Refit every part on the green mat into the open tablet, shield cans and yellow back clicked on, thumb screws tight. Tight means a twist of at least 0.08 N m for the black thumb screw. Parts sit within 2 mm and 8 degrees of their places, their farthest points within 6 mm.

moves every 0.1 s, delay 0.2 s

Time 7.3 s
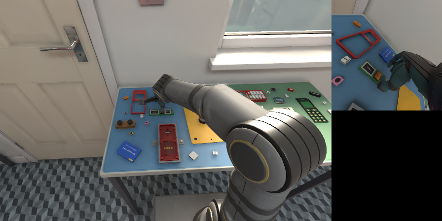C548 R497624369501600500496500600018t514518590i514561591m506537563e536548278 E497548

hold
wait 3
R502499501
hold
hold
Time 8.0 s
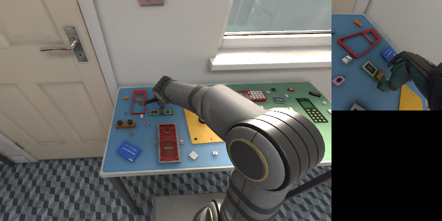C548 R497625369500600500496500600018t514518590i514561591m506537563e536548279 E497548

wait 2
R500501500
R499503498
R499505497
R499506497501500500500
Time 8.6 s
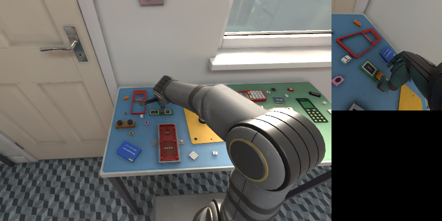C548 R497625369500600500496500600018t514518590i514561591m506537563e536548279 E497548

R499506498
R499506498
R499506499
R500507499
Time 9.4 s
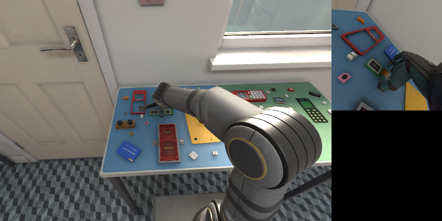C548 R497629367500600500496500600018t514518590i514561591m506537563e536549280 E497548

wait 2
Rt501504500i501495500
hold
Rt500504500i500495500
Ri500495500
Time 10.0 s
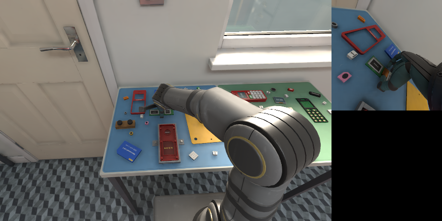C548 R497630367500600500496500600017t514519590i514560591m506537563e536549280 E497548

Rt500502500i500495500
Rt500502500i500495500
Rt500499500i500499499m500500499
Rt500502499i500497498m500500498
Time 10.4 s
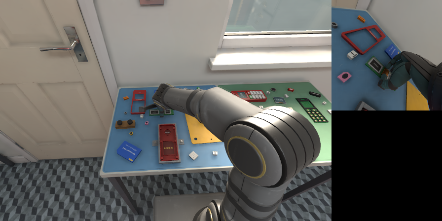C548 R497630367500600500496500600010t514523590i515553592m506537563e536549280 E497548

Rm500500497
Rt501504499i501496499
Rt501504498i501495498m500500497
hold
Rt500504498m500500497
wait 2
R500497501m500500498
R502492501
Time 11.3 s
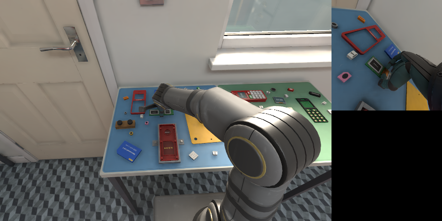C548 R497630367500600501496499600009t515523591i515553592m506537557e536549280 E497548

R508482503
R518475506m500500498
R534474512
R550477516
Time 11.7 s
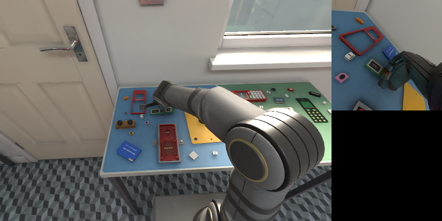C548 R498627368500600500496500600009t515523591i515553592m506537555e536548279 E497548

R563483518
R571489516
R575494512
R577497507
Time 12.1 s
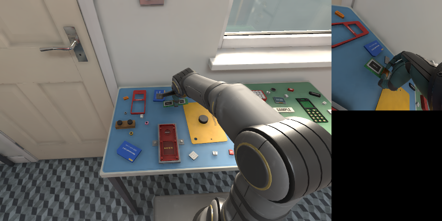C548 R514620373500600500496500600009t515523591i515553592m506537553e537548275 E497548

R577498500
R577499494
R576500487
R575500482
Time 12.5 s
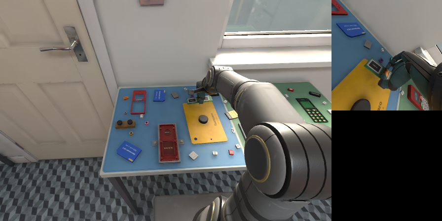C548 R540619375499600500496500600009t515523591i515553592m506537553e540547274 E497548

R573500476499499499500
R571500471
R568500465
R565501460
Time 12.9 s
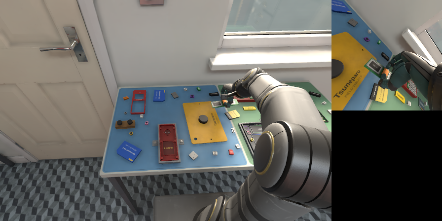C548 R565619368500600500496500600009t515523591i515553592m506537553e542547273 E497548

R561502456
R556505456
R546509460
R535513468
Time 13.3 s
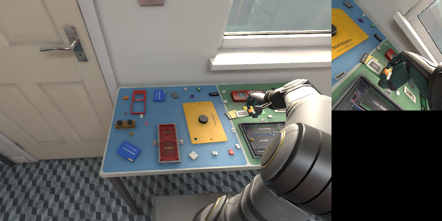C548 R586619355500600500495500600009t515523591i515553592m506537553e544547271 E497548

R522515479
R512514489
R505510496
hold
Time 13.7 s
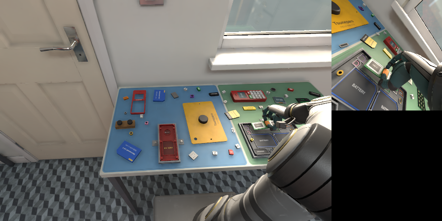C548 R597623345500600500495500600009t515523591i515553592m506537553e547547271 E497548

hold
hold
hold
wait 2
R499500501
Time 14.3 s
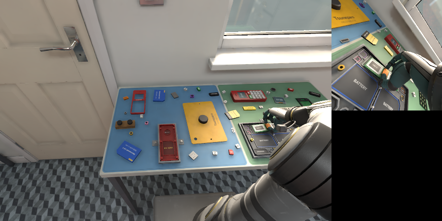C548 R598625344500600500495500600009t515523591i515553592m506537553e548548271 E497548

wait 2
R499501500500500501500
R499503500
R500505500
R500506500
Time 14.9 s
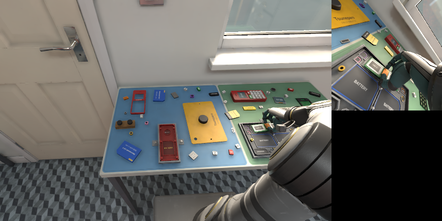C548 R598625344500600500495500600009t515523591i515553592m506537553e547548271 E497548

R500505501
R500504501
R500503502
R500502502
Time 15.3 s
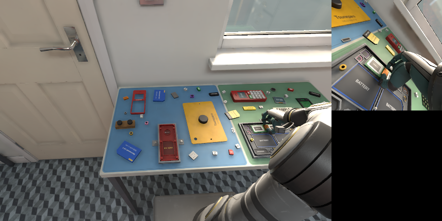C548 R598627344499600500495500600009t515523591i515553592m506537553e548548272 E497548

R500501503
hold
hold
R499500500
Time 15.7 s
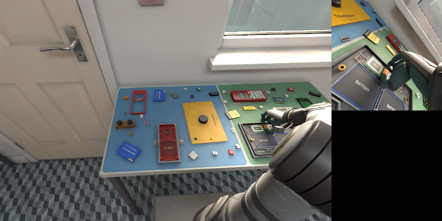C548 R598628344499600500495500600009t515523591i515553592m506537553e548548272 E497548

R498500500
R497500500
R497500500
hold
R499501500
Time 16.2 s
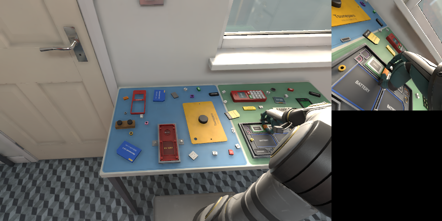C548 R597628344500600500495500600009t514523591i515554592m506537553e548548272 E497548

hold
hold
Rt500506497i501492497
Rt502515493i503485492m500500501
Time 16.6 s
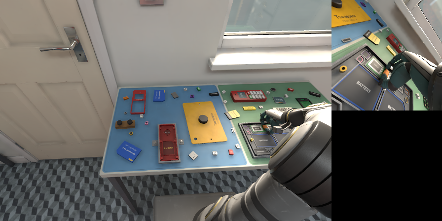C548 R597628344499600500495500600009t514523591i515554592m506537553e548548272 E497548

Rt503523487i505478485
Rt503522488i505478486
R500500501t500510495i501490495m500500499
R501499501t500499500i500501500m500500499
Ri500502500
R501498500t500498500i500503500
R500495500t500497500i500504500m500500501
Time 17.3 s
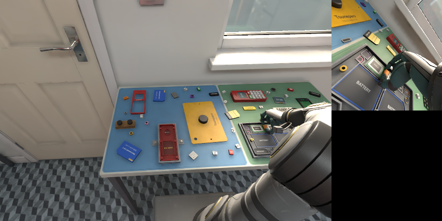C548 R597628344499600500495500600010t514523591i515553592m506537553e548548272 E497548

R499492501t500499500m500499505
R493486504500502500500m500499506
R485482509500503500500m500500505
R470482517500506500500m499500504
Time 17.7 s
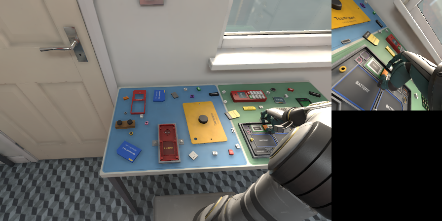C548 R597626344500600500495500600013t514521591i515557592m506536556e548548272 E497548

R455486525500508500500
R440491529500509500500m500500502
R431495529501509500500
R426498526501509500500
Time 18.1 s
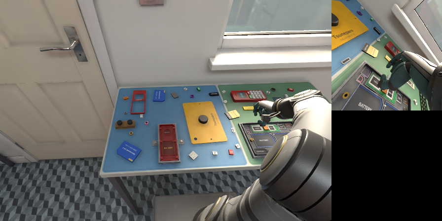C548 R586621350500600500502500600013t514521591i515558592m505536561e543547268 E497548

R424499522501509500500
R422499516500509500500
R421500511500508501500
R420500504500508501500
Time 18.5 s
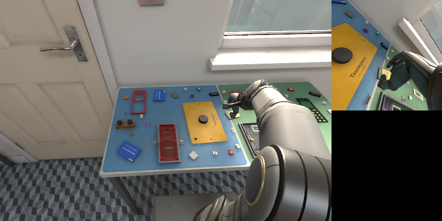C548 R562620359500600500513500599013t514521591i515558592m505536562e536547264 E497548

R420500499501508501500
R421500492501508501500
R422500487500508501500
R423500481500508501500
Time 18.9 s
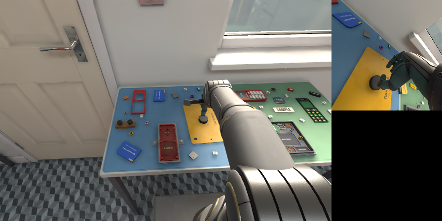C548 R535620360500600500522500598013t514521591i515558592m505536562e529547260 E497548

R424500475500508501500
R427501469500508501500
R429501464499507501500e485509482
R433501459499508500500e496504486
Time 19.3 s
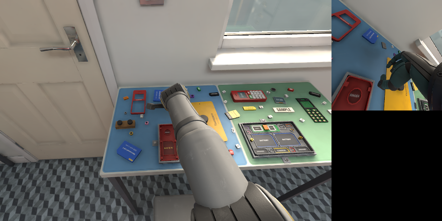C548 R509620353500600501530499595013t514521591i515558592m505536562e520550254 E497548

R436500455499508500500e504500492
R441500451500509501500e506499496
R445500449500509501500e503500497
R455503453500509501500e500500500
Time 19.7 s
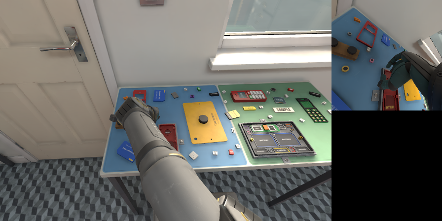C548 R486620339501600500539500592013t514521591i515558592m505536562e517553249 E497548

R464506460500508500500e497500504
R477510473499506500500e497499506
R487511485e497500506
R495509494e498500504
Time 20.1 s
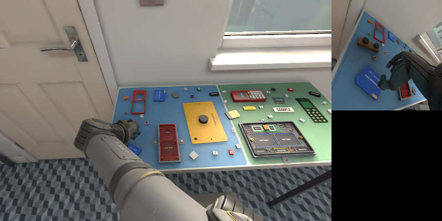C548 R471622324500600501548499588013t514521591i515558592m505536562e517553248 E497548

Re500500502
hold
hold
hold
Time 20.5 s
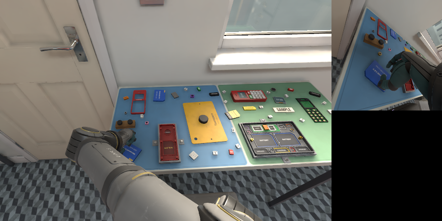C548 R469624321500600500550500587013t514521591i515558592m505536562e516553250 E497548

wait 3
R501499501
hold
hold
R501500500t500496500i499504500
R500502501t499490500i498509499
R500505501500500501500t499487503i498514503
R499506501t499487505i499513505e498500502
R499507501e498499503
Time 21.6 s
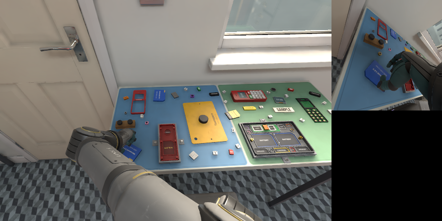C548 R465628318500600500550500586019t514517591i514562592m505536562e512556246 E497548

R500507501e497500503
R500507501e496501501
R501507501e496502500
R501507501e497502500
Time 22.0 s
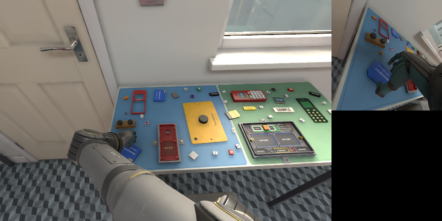C548 R468627321500600500550500587038t513505596i513574597m505536562e515553251 E497548

R501506501e498501502
R501505500e499500503
Re500499503
hold
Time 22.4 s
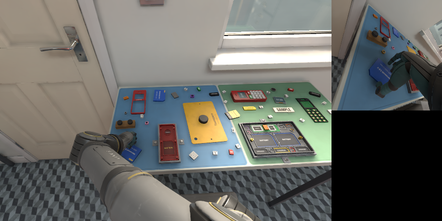C548 R468629321500600500550500587038t513504596i513575597m505536562e514553251 E497548

hold
hold
R500501501t500503496i500495495
R500502501t500505495i500495494
R500503501t500505496i500495496
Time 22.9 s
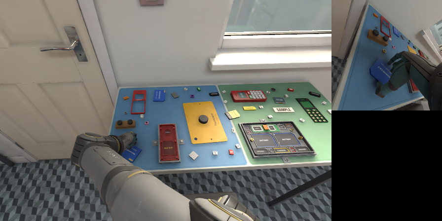C548 R468630321500600500550500587038t513504596i513575597m505536562e514553251 E497548

Rt500505498i500496499
R501502501t500504499i500496500
Rt500501500i500498500
R502501501500501500500t500504500i501495499m500500498
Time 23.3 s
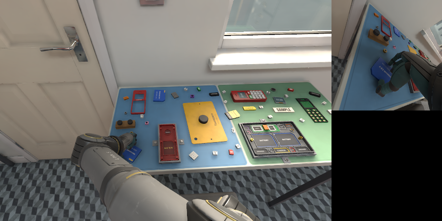C548 R468631321500600500549500587031t513510591i513569592m505536562e513553251 E497548

Rt500505500i501494499m500500497
hold
R501501501t500506500i501493499m500500497
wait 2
R501497501m500500497
R503492501
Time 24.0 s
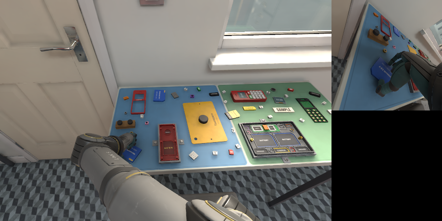C548 R468631321500600500550500587031t513509591i513569592m506536558e513553251 E497548

R509483501500504500500
R518475502500508500500t500507498i500493498m500500498
R534473503500517500500e526489509
R550476505500525500500e528490507
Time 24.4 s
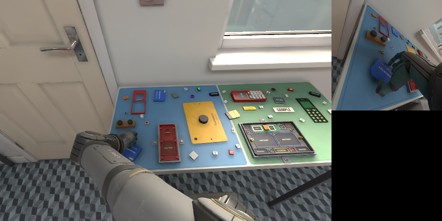C548 R469629321500600500551500586031t513509592i513569592m506536555e515553251 E497548

R563483506500532500500m500501499e522494498
R571488506500535500500
R575493506500537499500
R576496506500538499500
